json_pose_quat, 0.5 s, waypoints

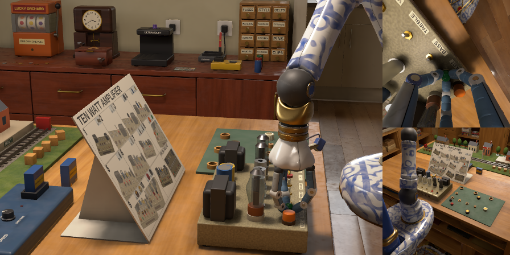R 349 280 74, 0 1 -100, -37 93 0, 11, tips 0 -15 146, 12 7 146, -10 6 146. Base. Camera 341 1435 594, 17 -94 -30, -98 -18 0
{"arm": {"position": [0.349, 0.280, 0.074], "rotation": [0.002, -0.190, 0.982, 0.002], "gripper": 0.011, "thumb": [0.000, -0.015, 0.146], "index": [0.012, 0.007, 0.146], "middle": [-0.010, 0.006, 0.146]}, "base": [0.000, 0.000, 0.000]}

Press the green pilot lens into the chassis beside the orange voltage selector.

{"arm": {"position": [0.349, 0.280, 0.066], "rotation": [0.002, -0.190, 0.982, 0.001], "gripper": 0.000, "thumb": [0.000, 0.004, 0.135], "index": [-0.011, -0.006, 0.129], "middle": [0.012, -0.007, 0.129]}}
